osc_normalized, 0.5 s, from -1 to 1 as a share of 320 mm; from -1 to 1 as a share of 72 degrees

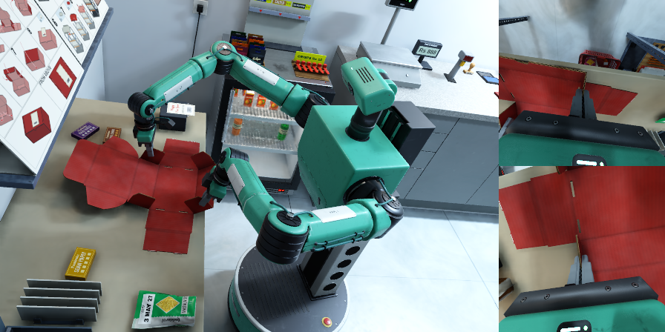R 660 -287 61, -16 4 -99, 25 97 0, 2. L 518 -21 72, 33 -9 -94, 25 97 0, 2. Base. Camera 804 818 1052, -33 -67 -66, -94 28 20

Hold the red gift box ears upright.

[-0.127, 0.032, 0.020, -0.119, -0.488, 0.004, 0.99, 0.142, -0.041, -0.011, 0.124, 0.525, -0.002, 1.00, 0.000, 0.000, 0.000]
